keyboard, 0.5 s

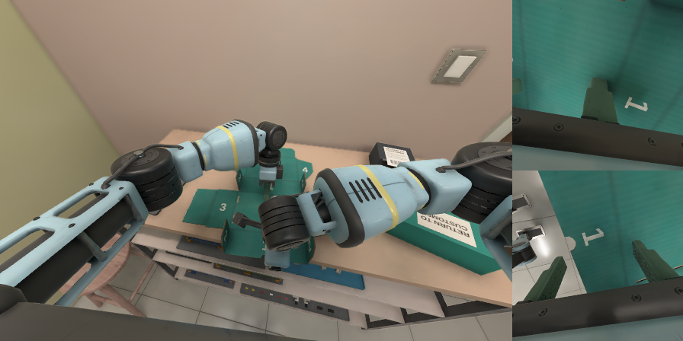R 50 456 185, 3 97 23, 12 -23 97, 92. L 35 464 352, -2 96 -29, 11 29 95, 0. Base. Head 6 44. Camera 480, 0 70 72, 100 0 0

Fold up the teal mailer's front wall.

R> d2 f12 w16
